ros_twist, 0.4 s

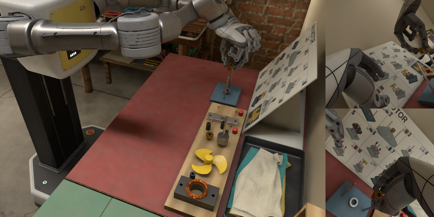R 660 157 149, 0 -9 -100, 100 7 -1, 15, tips 16 34 134, 25 63 136, 7 66 135, -11 47 60. L 690 326 119, 45 -58 -69, -54 43 -72, 39, tips 14 -23 134, 25 -79 136, 7 -79 135, -11 -80 132. Base. Camera 785 -778 677, -30 72 -63, 92 39 1

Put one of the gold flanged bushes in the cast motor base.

right_twist: {linear: {x: 0.002, y: 0.024, z: -0.108}, angular: {x: 0.00, y: 0.00, z: 0.00}}
right_gripper: {position: 0.000}
right_thumb: {thumb_x: 0.000, thumb_y: 0.000, thumb_z: 0.002}
right_index: {index_x: 0.000, index_y: 0.000, index_z: 0.000}
right_middle: {middle_x: 0.000, middle_y: 0.000, middle_z: 0.000}
right_ring: {ring_x: 0.000, ring_y: 0.000, ring_z: 0.000}
left_twist: {linear: {x: 0.000, y: -0.001, z: 0.000}, angular: {x: 0.00, y: 0.00, z: 0.00}}
left_gripper: {position: 0.039}
left_thumb: {thumb_x: 0.000, thumb_y: 0.000, thumb_z: 0.000}
left_index: {index_x: 0.000, index_y: 0.000, index_z: 0.000}
left_middle: {middle_x: 0.000, middle_y: 0.000, middle_z: 0.000}
left_ring: {ring_x: 0.000, ring_y: 0.000, ring_z: 0.000}
cmd_vel: {linear: {x: 0.000, y: 0.000}, angular: {z: 0.000}}
